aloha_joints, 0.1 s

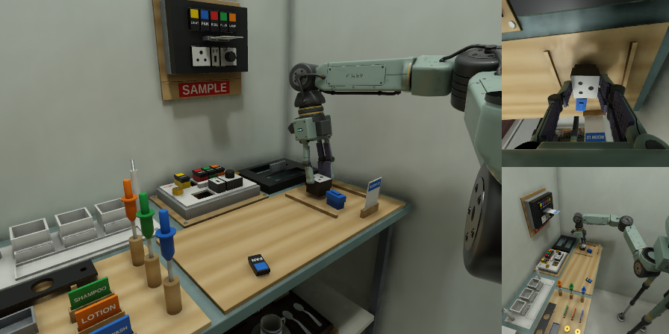R joints 63 107 -95 83 -68 101 18, 706 -214 69, -24 0 -97, 2 -100 0, 44. Torso joints 614. Base. Camera 174 327 343, 80 -50 -32, -54 -84 -1
[1.107, 1.865, -1.658, 1.444, -1.192, 1.756, 0.305, 0.37, 0.614, 0.000, 0.000, 0.000]

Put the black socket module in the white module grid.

[1.063, 1.909, -1.617, 1.428, -1.181, 1.814, 0.194, 0.30, 0.614, 0.000, 0.000, 0.000]
